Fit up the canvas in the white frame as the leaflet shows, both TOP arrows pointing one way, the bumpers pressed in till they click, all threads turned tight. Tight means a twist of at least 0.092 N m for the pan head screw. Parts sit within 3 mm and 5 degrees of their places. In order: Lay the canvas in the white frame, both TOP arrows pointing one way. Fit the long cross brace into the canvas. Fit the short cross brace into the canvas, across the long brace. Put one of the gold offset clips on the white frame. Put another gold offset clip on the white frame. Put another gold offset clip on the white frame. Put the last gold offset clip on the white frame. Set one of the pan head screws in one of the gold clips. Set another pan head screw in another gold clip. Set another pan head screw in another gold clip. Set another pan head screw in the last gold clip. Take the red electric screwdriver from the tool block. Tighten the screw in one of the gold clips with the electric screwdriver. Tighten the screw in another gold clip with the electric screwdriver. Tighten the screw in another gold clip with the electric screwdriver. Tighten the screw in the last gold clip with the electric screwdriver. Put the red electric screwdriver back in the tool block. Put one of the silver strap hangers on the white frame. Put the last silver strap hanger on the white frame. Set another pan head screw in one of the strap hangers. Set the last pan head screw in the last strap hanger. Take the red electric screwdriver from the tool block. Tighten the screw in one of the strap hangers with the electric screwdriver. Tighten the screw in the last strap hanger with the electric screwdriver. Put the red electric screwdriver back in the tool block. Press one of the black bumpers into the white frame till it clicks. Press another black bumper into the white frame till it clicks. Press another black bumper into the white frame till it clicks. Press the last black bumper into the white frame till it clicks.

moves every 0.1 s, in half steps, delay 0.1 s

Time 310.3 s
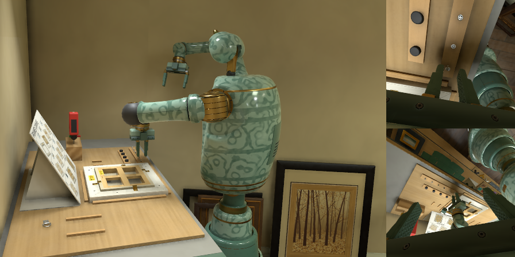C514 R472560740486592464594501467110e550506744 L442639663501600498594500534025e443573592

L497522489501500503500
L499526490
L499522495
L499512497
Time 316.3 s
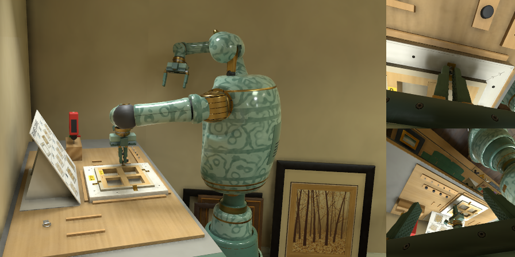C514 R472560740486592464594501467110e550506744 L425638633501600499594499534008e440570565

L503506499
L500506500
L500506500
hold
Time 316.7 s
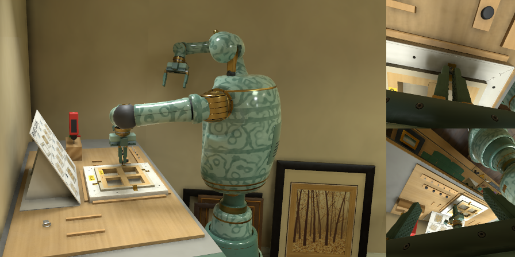C514 R472560740486592464594501467110e550506744 L425639633501600499594499534008e440570565

hold
L500502500
L502500501
L502496501
hold
L501500498
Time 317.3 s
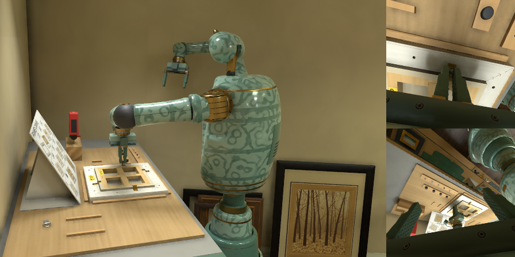C514 R472560740486592464594501467110e550506744 L425638634501600499594499534008e440570565

L501508498
hold
hold
hold
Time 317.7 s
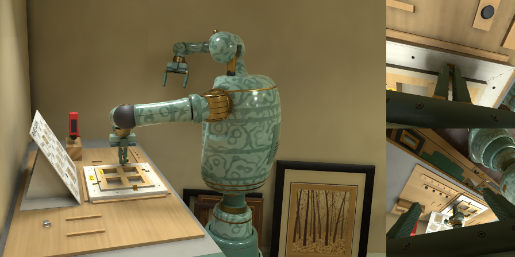C514 R472560740486592464594501467110e550506744 L425639633502600499594499534008e440571565

hold
L500498500
hold
L501498498
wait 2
L501502498
L503504499
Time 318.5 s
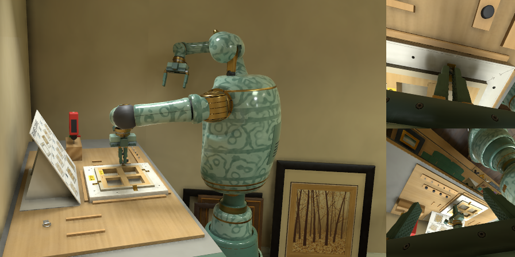C514 R472560740486592464594501467110e550506744 L425639633501600499594499534008e440571565

hold
L501500498
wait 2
L501502498
L500506500
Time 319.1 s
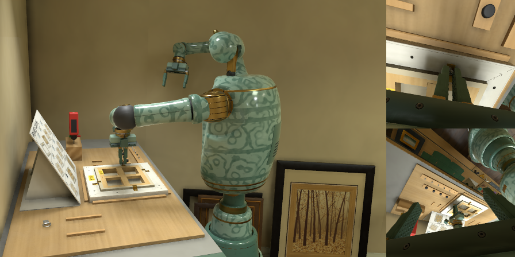C514 R472560740486592464594501467110e550506744 L425640633501600499594499534008e441571564

hold
hold
hold
L501502498
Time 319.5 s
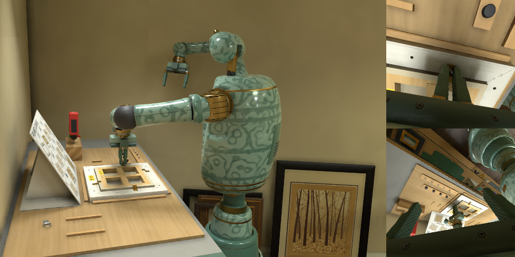C514 R472560740486592464594501467110e550506744 L425640633501600499594499534008e441571565

L501500498
hold
L500500500500500500516
hold
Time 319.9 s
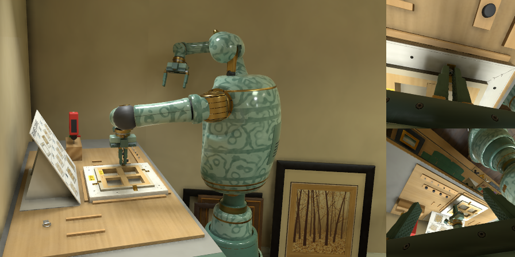C514 R472560740486592464594501467110e550506744 L425640633501600499594499534008e441571564

hold
hold
L502496501
L502484501
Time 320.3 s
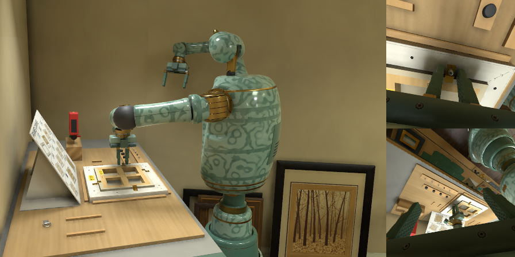C514 R472560740486592464594501467110e550506744 L425640633502600499594499534024e441571565

L501470498
L502466485
L504468465
L506466434
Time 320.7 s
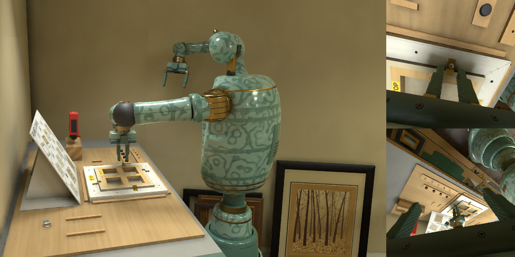C514 R472560740486592464594501467110e550506744 L425635631501600499594499534024e440569563

L509466406
L514464385
L516464375
L514462374
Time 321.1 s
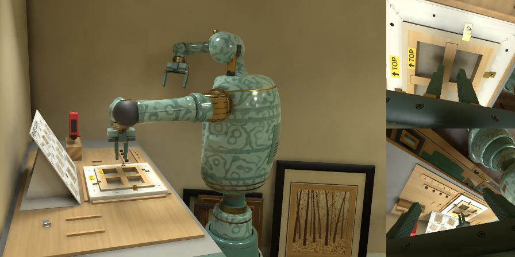C514 R472560740486592464594501467110e550506744 L427627611501600500594499534024e444564545

L513464373
L513464373497500501500
L514464374
L516464379
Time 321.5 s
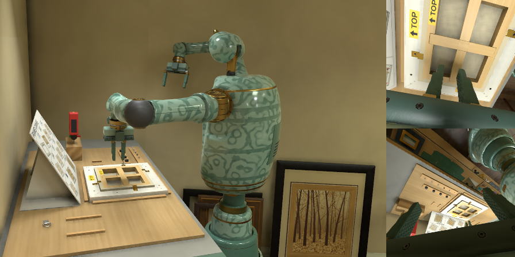C514 R472560740486592464594501467110e550506744 L429619584500600500594500534024e458559522

L513470392
L509476417
L506484443
L504492470
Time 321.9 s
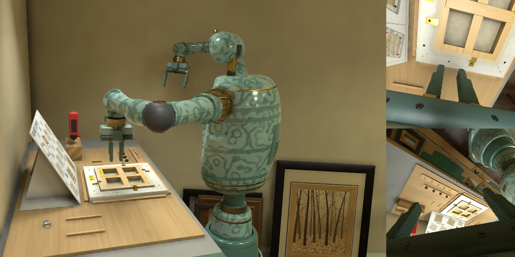C514 R472560740486592464594501467110e550506744 L432613564501600500594499534024e474558508

L502496489
hold
hold
hold
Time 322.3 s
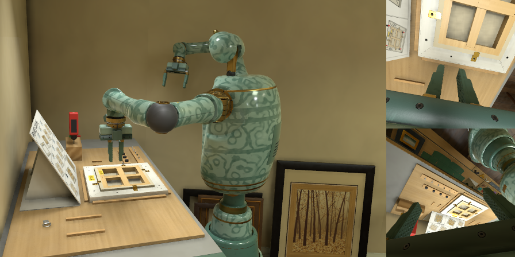C514 R472560740486592464594501467110e550506744 L432613562501600499594499534024e477558506

B500499505
B501498515
B502497526
B502496536
B503495546
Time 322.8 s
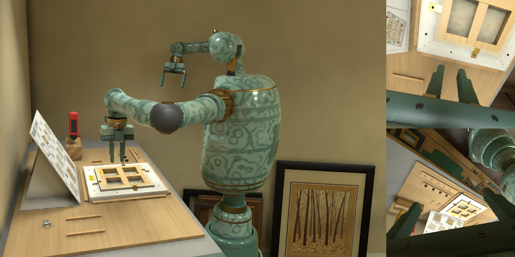C514 R468560737488592464596501471110e546506745 L435613558501600499592499538024e482558504

L501500498 B504494555
B504493564
B504492570
B505491575
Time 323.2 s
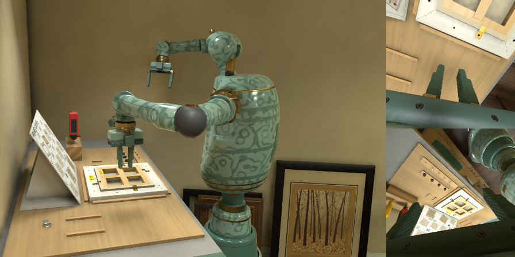C514 R448560724495592462599501488110e520506745 L448613541501600499584499554024e508558496

B505491579
B505491582
B505491581
B506491582
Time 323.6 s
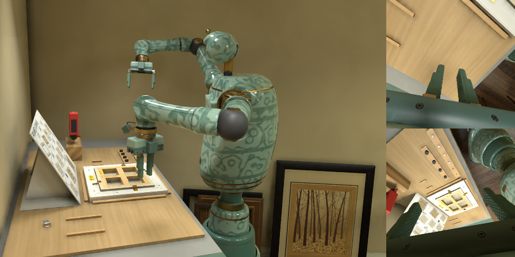C514 R429560705502592462600501509110e499506741 L466613526502600500571499570024e530558494

B506491580
B505491575
B504492569
B504493564
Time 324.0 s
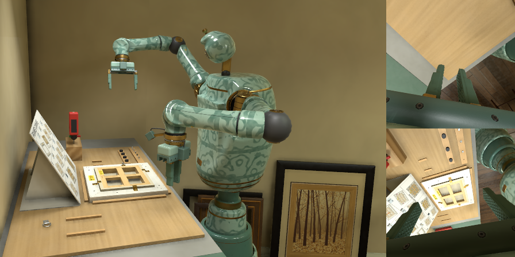C514 R412560675512592464594501534110e467506727 L493613512502600500551499586024e566558498

B503494556
B503494548
B502495536
B502497526
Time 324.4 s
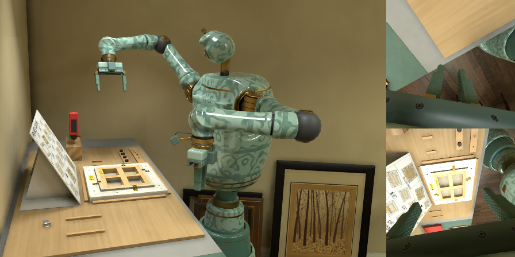C514 R406560656518592466588501548110e453506717 L511613508501600500537499593024e584558505

B501499515
hold
hold
hold
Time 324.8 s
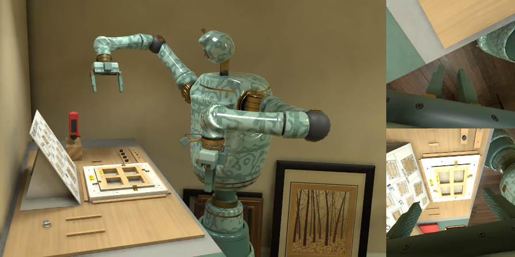C514 R404560651519592467586501551110e451506714 L516613507502600500534499594024e587558506

hold
hold
hold
hold
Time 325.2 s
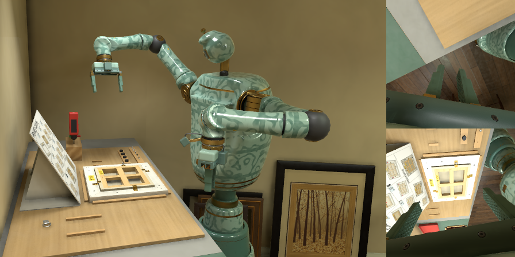C514 R404560651519592467586501551110e451506715 L516613507502600500534499594024e587558506

hold
R526548515507474504460e490524524
R548598528511448509460e486536536
R558622536512434512460e490534533
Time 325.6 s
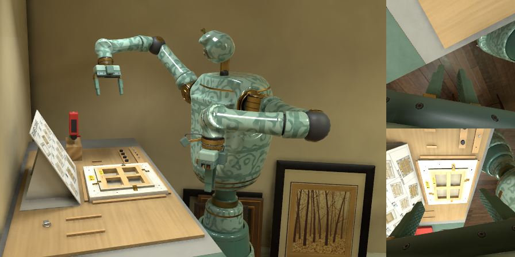C514 R408567653521594472579501561083e450507716 L516613507502600500534499594024e587558506

R557618538512434514460e493526524
R558618536510436518468
R557618534508436518500
R554618534506436517500
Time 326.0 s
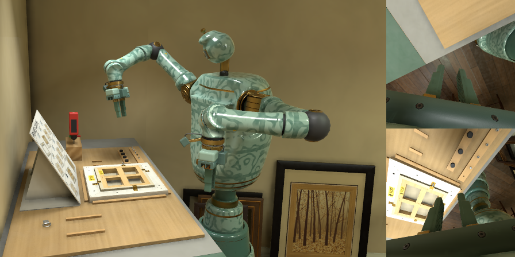C514 R419593661519598490542501591026e448514722 L516613507502600500534499594024e587558506

R552616533504436516500
R551616532502434520500
R550616530499434521500
R544598524496442519500
